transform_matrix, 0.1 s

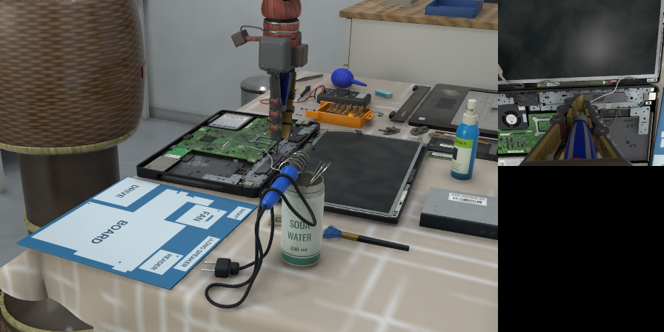R 498 -350 71, 0 0 -100, -40 -92 0, 11. Base. Camera 416 -1443 457, 2 92 -39, 100 -2 1
matrix: 0.916 -0.402 -0.003 0.498 -0.402 -0.916 0.000 -0.350 -0.003 0.001 -1.000 0.071; gripper: 0.011
base: 0.000 0.000 0.000

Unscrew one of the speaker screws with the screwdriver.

matrix: 0.994 0.108 -0.004 0.498 0.108 -0.994 -0.001 -0.349 -0.004 0.000 -1.000 0.070; gripper: 0.001
